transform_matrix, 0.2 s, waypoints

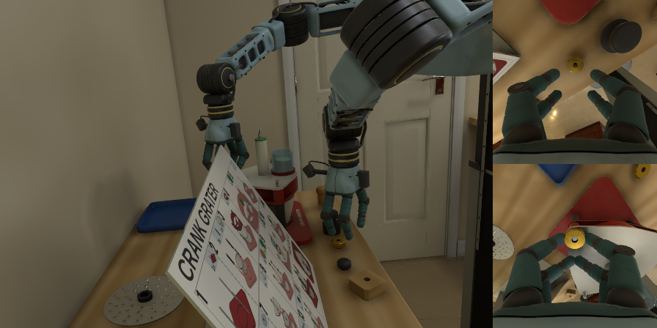R 545 -51 153, 0 0 -100, -72 -69 0, 23, tips 19 -20 131, 19 20 131, -19 6 126, -19 -6 126. L 304 86 55, -1 0 -100, -63 -78 0, 42, tips 18 29 131, 19 -29 131, -19 -29 131, -19 29 131. Base. Camera 485 810 414, 2 -96 -27, -99 1 -10
right matrix: 0.694 -0.720 -0.002 0.545 -0.720 -0.694 -0.002 -0.051 0.000 0.003 -1.000 0.153; gripper: 0.023; thumb: 0.019 -0.020 0.131; index: 0.019 0.020 0.131; middle: -0.019 0.006 0.126; ring: -0.019 -0.006 0.126
left matrix: 0.776 -0.630 -0.008 0.304 -0.630 -0.776 0.004 0.086 -0.008 0.002 -1.000 0.055; gripper: 0.042; thumb: 0.018 0.029 0.131; index: 0.019 -0.029 0.131; middle: -0.019 -0.029 0.131; ring: -0.019 0.029 0.131
base: 0.000 0.000 0.000

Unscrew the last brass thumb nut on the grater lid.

right matrix: 0.994 -0.109 -0.001 0.540 -0.109 -0.994 -0.003 -0.063 -0.001 0.003 -1.000 0.155; gripper: 0.009; thumb: 0.019 -0.007 0.126; index: 0.019 -0.001 0.123; middle: -0.019 0.002 0.124; ring: -0.019 -0.002 0.124
left matrix: 0.776 -0.630 -0.007 0.304 -0.630 -0.776 0.006 0.086 -0.009 0.000 -1.000 0.055; ring: -0.019 0.028 0.131
